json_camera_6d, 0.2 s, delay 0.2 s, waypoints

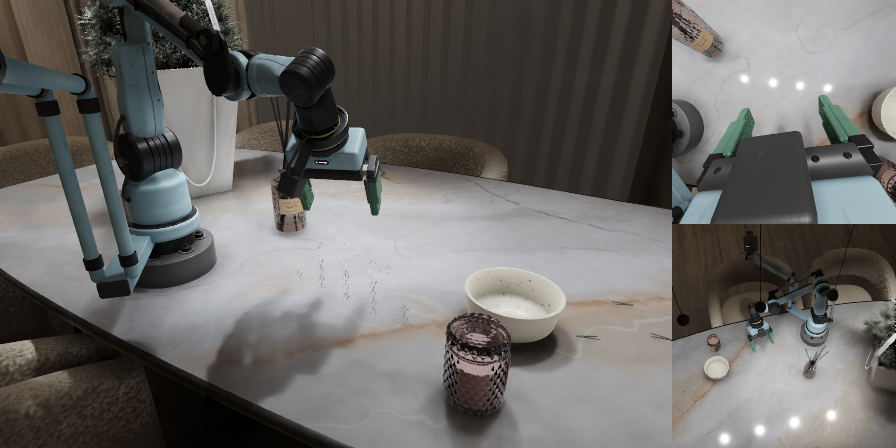R 7 -34 647, 18 59 79, 96 8 -28, 94. Camera 1141, -4 -91 -40
{"arm": {"position": [0.007, -0.034, 0.647], "rotation": [0.225, -0.802, 0.553, 0.958, 0.078, -0.277], "gripper": 0.094}}

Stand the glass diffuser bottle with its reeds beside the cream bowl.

{"arm": {"position": [-0.051, -0.071, 0.722], "rotation": [0.026, -0.915, 0.402, 0.997, -0.003, -0.072], "gripper": 0.094}}
